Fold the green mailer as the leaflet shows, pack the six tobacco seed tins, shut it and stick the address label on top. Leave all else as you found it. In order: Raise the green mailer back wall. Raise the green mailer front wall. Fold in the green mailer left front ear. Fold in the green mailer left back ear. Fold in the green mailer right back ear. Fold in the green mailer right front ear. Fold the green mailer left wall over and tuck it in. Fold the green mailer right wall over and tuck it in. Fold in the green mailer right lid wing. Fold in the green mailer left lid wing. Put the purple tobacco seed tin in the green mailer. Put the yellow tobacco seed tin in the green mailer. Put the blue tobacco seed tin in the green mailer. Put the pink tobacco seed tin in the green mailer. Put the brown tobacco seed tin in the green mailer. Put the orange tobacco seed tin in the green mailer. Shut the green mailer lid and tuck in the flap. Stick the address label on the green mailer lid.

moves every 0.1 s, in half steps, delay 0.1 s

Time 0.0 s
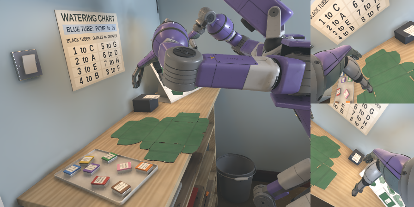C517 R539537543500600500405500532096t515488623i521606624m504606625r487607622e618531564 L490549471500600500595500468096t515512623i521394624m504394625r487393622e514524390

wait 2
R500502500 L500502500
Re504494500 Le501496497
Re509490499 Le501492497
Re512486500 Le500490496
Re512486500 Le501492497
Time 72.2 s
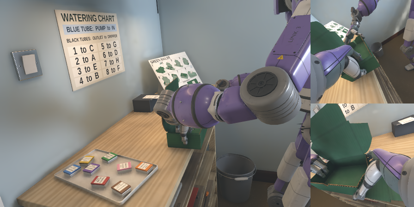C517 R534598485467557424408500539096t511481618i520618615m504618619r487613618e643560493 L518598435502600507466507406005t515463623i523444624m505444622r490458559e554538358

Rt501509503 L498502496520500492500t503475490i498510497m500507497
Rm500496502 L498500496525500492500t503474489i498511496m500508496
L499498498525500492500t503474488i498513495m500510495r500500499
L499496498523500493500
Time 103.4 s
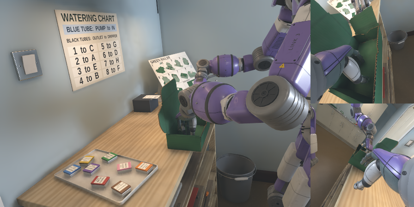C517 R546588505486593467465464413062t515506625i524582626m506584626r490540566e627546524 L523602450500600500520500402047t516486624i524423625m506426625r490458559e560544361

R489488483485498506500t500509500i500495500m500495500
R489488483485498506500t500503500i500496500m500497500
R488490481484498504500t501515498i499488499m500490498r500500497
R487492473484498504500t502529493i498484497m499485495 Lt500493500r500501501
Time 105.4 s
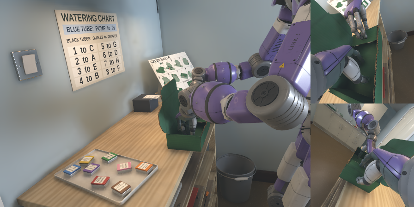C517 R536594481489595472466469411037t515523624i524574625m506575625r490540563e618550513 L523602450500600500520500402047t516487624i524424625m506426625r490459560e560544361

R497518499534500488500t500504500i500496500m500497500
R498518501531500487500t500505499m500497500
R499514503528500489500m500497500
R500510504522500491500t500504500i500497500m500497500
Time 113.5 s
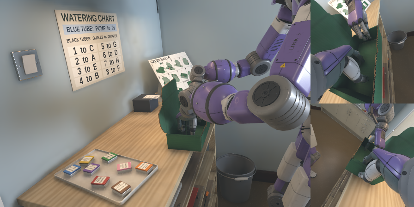C517 R538599483494599485466484407004t515538622i523557624m505557623r490544557e618549516 L523602449500600501519501402047t515484625i524422626m507423625r490460566e560544360

R498498501479502506500 Li500500499
R497498499486500503500 Lm499500500
hold
Li500501500
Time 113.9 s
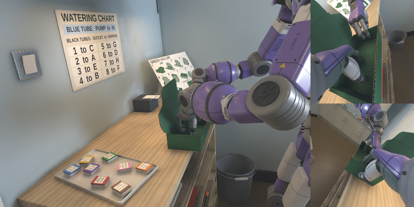C517 R538599484491597477467475409004t515538622i523557624m506557624r490544557e619549515 L523602449500600500519500402046t515483625i524422625m506423625r490460566e560544360

R497498497497502499500
hold
Lt500493499i500501500
Rt504528486i498489496m500492495r500499498 Lm500499500
R497500497499500498500t503521491i498493497m500495497
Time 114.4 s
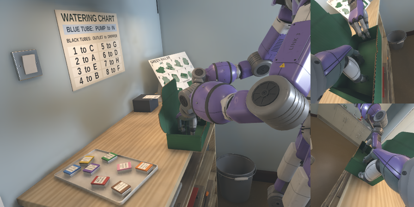C517 R538599484490597477466475409004t515538622i524557624m506557624r490544557e619549515 L523602449500600500519500402046t515484624i524422625m506423625r490460566e560544361

R497500497501500497500t502516494i498496499m500498499 Li500501500
R497502497503500497500t501512496i499498499m500500499
R496502495505500496500t501510496i500499499r500500499 Lm500499501
R496502495505500496500t500509497i500499499m501501500
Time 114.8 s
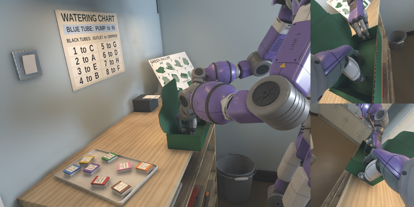C517 R537599484492598480466479408006t515537623i523558624m506558624r490543556e618549515 L523602449500600500519500402046t515483624i524422625m506423625r490460566e560544360

R496502495503500497500t500508498i500499500
Rt500507498i499500500m500501501 Li500502501
R497502497500500500500t501506498i500500501m499499500 Lt501493500
hold
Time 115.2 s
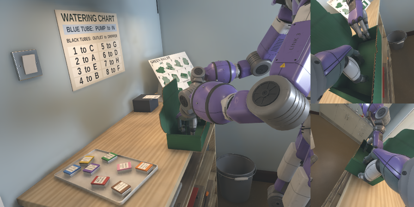C517 R537599483493598482466481408007t515537623i522559625m506559624r490544555e618549516 L523602449500600501519501402046t515483624i524423626m506423625r490460566e560544360

Ri501500500m500500499
R497504497t500505498i500499499m500501500 Li500501500
R498508496504500498500
R498512496506500498500
R498516496505500496500
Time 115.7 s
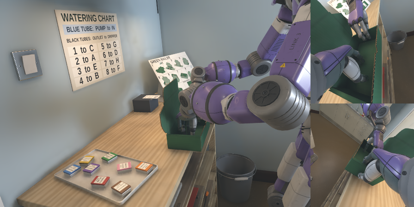C517 R537599483493599484466483408008t515536623i523558624m506560624r490544555e618549516 L523602449500600501519501402045t515483624i524423626m506423625r490460566e560544360

R498520496505500496500 Li500501499
R498524496507500495500t501504500 Lt501495499m500499500
R501526497
R501524497502500495500 Lt501495500
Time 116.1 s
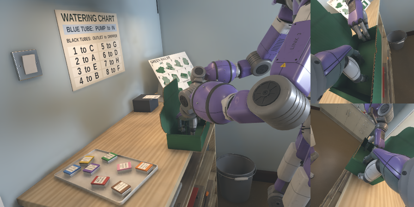C517 R537599483493599488466487407009t516535624i523558624m506560624r490543554e617549515 L523602449500600500519500402045t515482624i524424625m506422625r490460566e560544361

Rr500500502 Lt501496500i500499500
Rt500505498 Li500499501
hold
Lt501496501m500500501
R502522499t500503499i500502500m500502500r500500503 Li500498501
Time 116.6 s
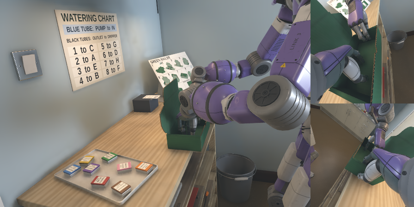C517 R537599483493599489466487407009t516535623i523558624m506560624r490543554e617549515 L523602449500600500519501402045t515482624i524424625m506422625r490460566e560544360

R502520499t500494501i501510501m501509501r500499503 Lt502497501
Rt499485501i501517501m501515501r500498507 Lm500500501
Rt499483501i501516501m500515501r500498508 Lt502498500
Rt500487500r500498510 Li500497500
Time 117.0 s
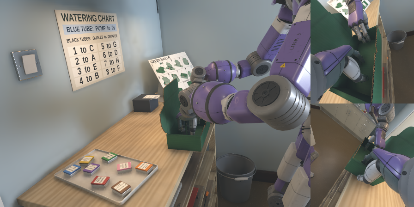C517 R537600483493599489466487407036t515523624i524573625m507573625r490542556e617549515 L523602449500600500519500402044t515482625i524424626m506422626r490460566e560544360

Rr500499509
R503514503501500493500m500501500r500499509 L501516497t502498500
R503504503503500492500t500499500r500500509 L501504497t502499500i500497500
R499494503r500500508 L498498496503500503500
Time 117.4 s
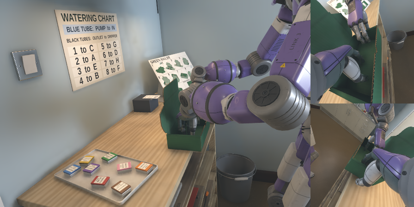C517 R537599483494599490465488407046t515516624i524577625m506577625r490539563e618549516 L523602449500600500519500402045t516482625i524422626m506422626r490460566e560544360

R494484502r500501509 L495496498508502510500t501500500i500500499
R492484501501508502500r500501507 L492494497512502514500t499502500i500502500m500500499
R492494501498518512500r500501500 L492496497513502516500
R492504501499524518500r500500496 L494498496513502516500
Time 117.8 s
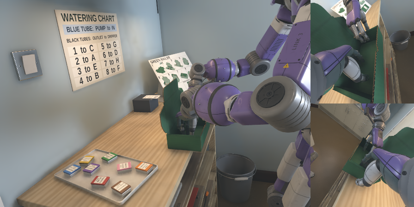C517 R535596483491599490460487409046t515516624i524577625m506577625r490541571e619549516 L521601449491599508517509402046t516483625i524422625m506422625r490460566e562543356

R492506501498528520500r500500495 L492498497513502516500
R491506499498528522500 L490500497513502516500
R491506499498528520500 L490500497513504516500
R490508497499528520500 L492500497513504516500
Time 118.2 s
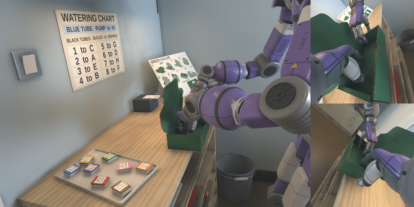C517 R532597484474596493445479419046t515516624i524577625m506577625r490541566e629553513 L519600449479596518513521403046t516483625i524423626m506422625r490460566e565543353

R488508498500528522500 L490498497512502514500
R488508498498526522500 L490498497512502514500
R488506498498526522500 L490500497513502516500
R482506503500520515500 L482502503509502511500
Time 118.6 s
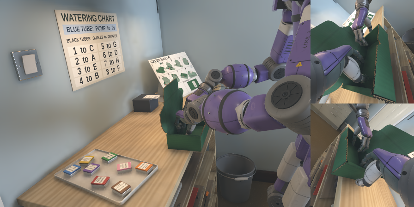C517 R529597484459591498434469431046t515516624i524577625m506577625r490541566e636556507 L516598449468591527509531405046t516483625i524423626m506422625r490460566e566542350

R470504510 L470502510
R457502517 L457500517501500502500
R454504519500500500500 L453502521
R450502520 L449502523
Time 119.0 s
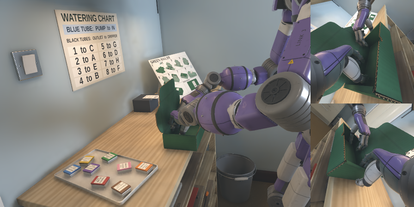C517 R521598487456590500432467434046t515516624i524577625m506577625r490541566e630556506 L508598452466589529507533406046t516483625i524423626m506422625r490460566e560540354

R443502523 L441502524
R435502526 L435502526
R432502530 L430502529
R447500524 L445502524
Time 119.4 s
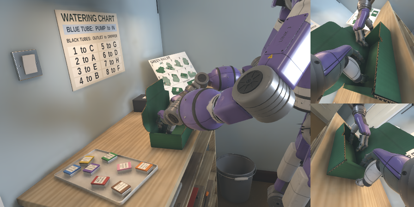C517 R508598492456590500433467434046t515516624i524577625m506577625r490541566e617553507 L494598457466589529507533406046t516483625i524423626m506422625r490460566e550537364

R475500512 L474502511m500501500
L496502502
hold
hold
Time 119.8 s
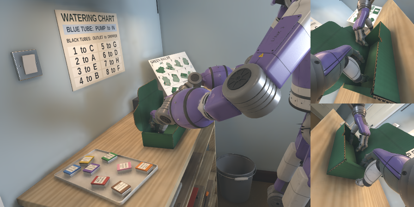C517 R505597494456590500433467434046t515516624i524577625m506577625r490541566e613552507 L491598459466590529507533406046t516483625i524423626m506423625r490460566e549537367

R500502500
hold
R502504499
hold
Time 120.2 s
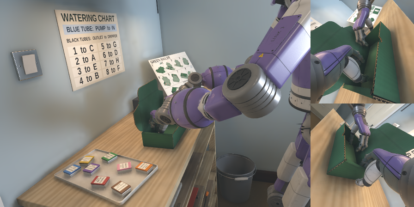C517 R505598494456590500433467434046t515516624i524577625m506577625r490541566e613552507 L491598459466590529507533406046t516483625i524423626m506423625r490460566e549537367

R502502499
hold
hold
R527470493498500494500t500497500i500504500m500503500 L509502501492500490500
R555440491495500489500t500491500i500509500m500509500e549506519 L516504502485498478500
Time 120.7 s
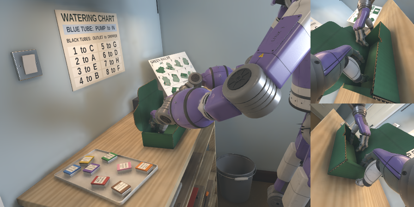C517 R505598494456590500432467434046t515516624i524577625m506577625r490541566e615552508 L491599459467590528508533406046t516483625i524423626m506423625r490460566e548537367

R568428509492500481500t500486500i500514500m500514500 L518502501481498475500
R566440534489500474500t500483500i500517500m500517500 L520506501479498476500
R555454562491500471500t500482500i499514501m500517500 L518508501479496476500
R546470581490498470500t500485499i500513499m500515500 L516506502479496476500
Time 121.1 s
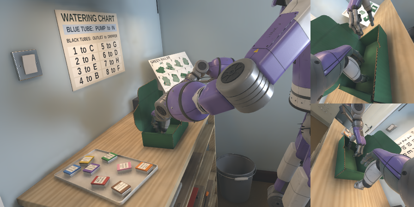C517 R519584497469595495428473436080t515500624i524595626m506594626r490541566e623549517 L496600459482597515513517402046t516483625i524423626m506423625r490460566e545534370

R538478593489498472500i500508498 L518506501479498474500
R524484596491498478500 L518506501482498477500
R489490589495500487500 L512518502488500486500
R454492579 L504528500
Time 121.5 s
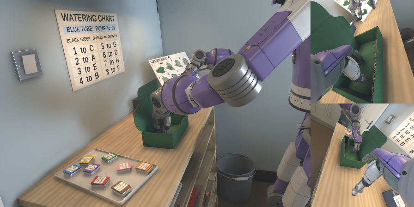C517 R526580516486598489425482437096t515488623i524601626m506606626r490541566e619542526 L500602458499600501517501401046t516483625i524423626m506423625r490460566e542532376

R425498548 L500522500
R412502516 Lt499498500m500499500
R437502474 L502522495500500500500i500498500
R478498446 L502522495t499497500
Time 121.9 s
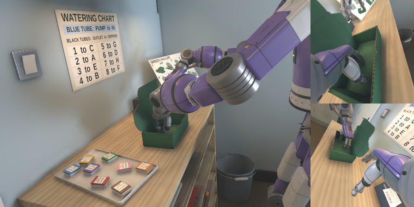C517 R511579522487598488424482437096t515488623i524601626m506606626r490541566e602535524 L500602459501600500517500401047t516486624i524425625m506423625r490460566e542532377

R519500447502506504500 Lt499496500i500497500
R541500464498510505500i501506498 Lm500499501
R545502467496512506500i502508498 Li500497501
R535502460494514507500i502508497 Lt499495500i500496501
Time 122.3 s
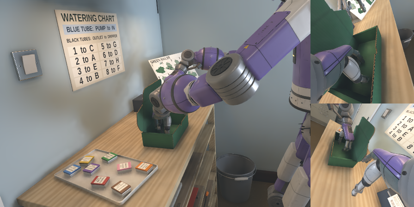C517 R516579514485598488422481441096t515488623i522601626m506606626r490541566e614542523 L500602459500600500517500401047t516486624i524424625m506423625r490460566e542532377

R526502453494520507500i502507498
R518502449496524506500i503506498 Lt498494500m501498501
R508502445497526508500
R498504442497526508500 Li500495500
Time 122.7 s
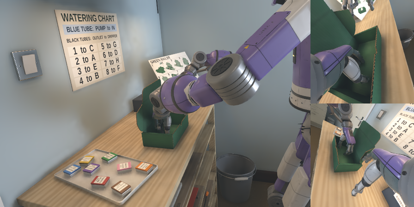C517 R522580505478597489414475455096t515488623i523607624m506606626r490541566e625549518 L500602459500600500517500401047t516485625i524424625m506423625r490460566e542532377

R485504448497526508500 Lt498494499
R475504454497526508500
R465506460497528508500i502501500 Lt498494499
R458506472499528507500 Li500497501
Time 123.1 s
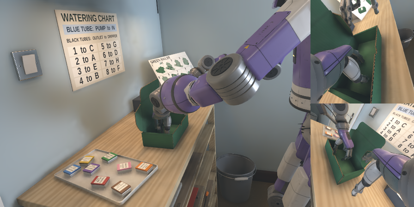C517 R519581494471595491409469474096t515488623i524608623m506606626r490541566e626556506 L500602459500600500517500401048t516485624i524422625m507423625r490460566e542532377

R453506480499528507500i501500500 Lt498493500
R452506489500528506500e473510455
R454508499500526506500i499500500e473502476 Lt497493500
R464506506500522506500e480498489 Li500498500m500499501
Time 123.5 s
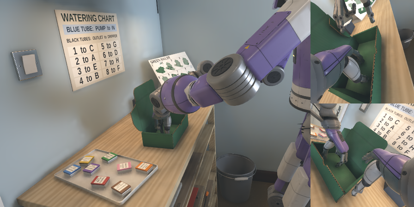C517 R510582491465593497407464493096t515488623i526608623m506604626r490541566e621558496 L500602459500600500517500401048t516484624i524422626m507422625r490460566e542532377

R506502498502514504500i498498501m500503499e515502505
R552500485m499505499 Li500499500
R578502485m499505499
R581500491m499501500 Li501500500
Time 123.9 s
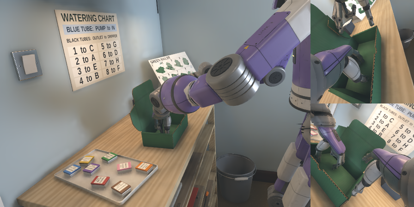C517 R517582489462592501408462501096t515488623i523605625m506608625r490541566e630559496 L500602459500600500517500402048t515484625i523421626m506422625r490460566e542532377

R575500493m500499500 Lm500500501
R566500493
R538500493 Lt497493499i500501500
R512502497
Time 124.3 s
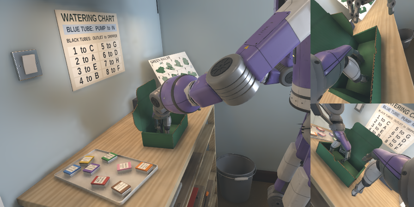C517 R530581487462592501408462500096t515488623i523605625m506607625r490541566e643560496 L500602459500600500517500402047t515484625i524421625m506422625r490460566e542532377

hold
Li500502500
hold
hold
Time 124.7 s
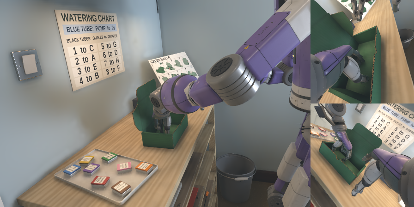C517 R530581487462593500407462500096t515488623i523605625m506607625r490541566e643560496 L500602459500600500517500402048t515484624i524422626m506423625r490460566e542532377

R496500502
Li500502500
Lt497492499
R496502500 Li500503500
hold
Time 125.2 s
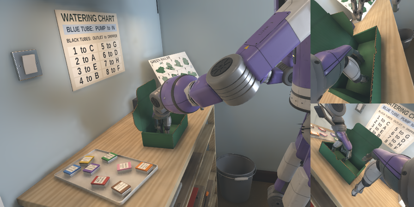C517 R530581487462593500407462500096t515488623i523605625m506607625r490541566e643560496 L500602459500600500517500402047t515484624i524422626m506423625r490460566e542532377

Li499503500
Rt500510501i500494501m500494500 L502512495t498499500i499497500m501493501
Rt500516501i500489501m500488500 L502490495t498507500i499489500m501485500
Rt500515501i500489500m500487500 L505458491t499517500i499482499m501478499
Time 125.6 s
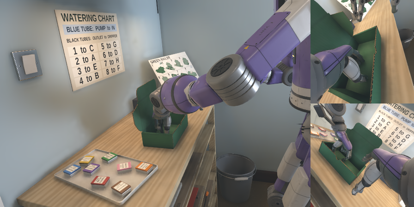C517 R530582487462593500407462500088t515497624i523598627m506601625r490541566e643560496 L500602458500600500517500401050t513483624i523418626m507417626r490460566e542532376

Rt500512500m500487500 L510418487503500501500t501523500i500480499m500477498
R495500493500492496500t500513500i500493499m500488500 L510408466504502500500t503522499i500484499m499484499
R480504482501480487500t500507500i500489500m500488500 L499420438509504501500t503516498i501491499m499492500
R469504476503472481500t500506500i500488500m500489500 L481446417511504500500i500495500
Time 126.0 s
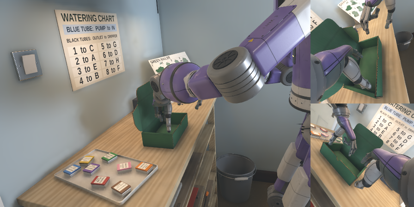C517 R528581485466594498406466494059t515512624i523587625m506585625r490541566e639559499 L501584452499600503516504401096t515509624i523396625m506394625r490460566e541526363

R465504473505468481500t500504500i500494500m500495500 L468470401513504499500
R467504472505466481500t500503500i500495500m500496500 L464488396513506499500t500501500i500499500
R467504472504466479500t500501500i500499500m500499500 L462494395511504500500e520478444
R465502471502468480500t500510499i500493500m500494499r500500498 L458498396509504501500
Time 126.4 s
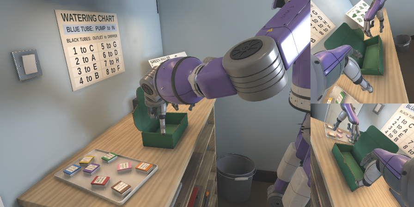C517 R521582480481598496407480470048t515515624i523579625m506578625r490541566e623554508 L494579431498599512513512402096t515513623i523394624m506394625r490460566e545521349

R460504471503470481500t500502500i500499500m500499500r500500499 L453502400509504501500
R450518473504478483500t500510498i500494499m500495499r500500498 L438502422507502501500
R434544475505486485500t500496500i500502500m500502501r500500501 L414500453
R440572481505494487500 L403498496
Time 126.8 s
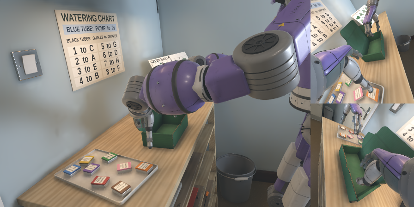C517 R511586474494600497411493454037t515523623i523574625m506574625r490541565e605549506 L480579414498598518511518402096t515512623i524394624m506394625r490460566e544520350

R464592491506496489500 L410502539
R487588499504498494500 L436500550
R498564501 L472500531
R502538499500500500500 L502500521498500501500
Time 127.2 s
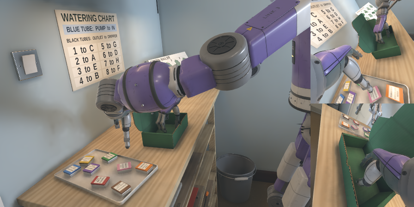C517 R505602473499600499412499452046t515516624i523577625m506577625r490541566e598547500 L467579421498598518511518402096t515512623i524394624m506394625r490460566e535519368

L528502532
R506522500i501500500m500501500 L545504531500498500500e523512452
Rt500501501m500502500 L553504509504492500500
Rt500502501 L555502493507490501500
